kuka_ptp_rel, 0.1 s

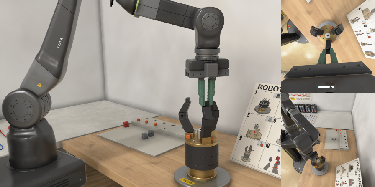R joints 48 35 71 3 74 81, 378 -435 263, 2 4 -100, 77 -64 -1, 13. Torso joints 529. Base. Camera -393 -896 466, 72 67 -19, 67 -74 -4

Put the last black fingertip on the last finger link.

PTP_REL {A1 -0.02, A2 0.09, A3 0.01, A4 0.03, A5 -0.19, A6 -0.02}
GRIP(26.0)
